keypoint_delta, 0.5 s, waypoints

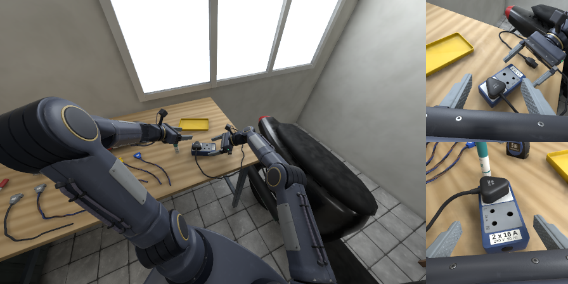R -5 615 561, -85 52 12, 14 1 99, 106. L -139 481 525, 59 55 59, 71 -1 -70, 72. Camera 672, 0 72 70, 100 0 0

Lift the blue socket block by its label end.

R466536505499499501500499501 L501499500498503500498501500
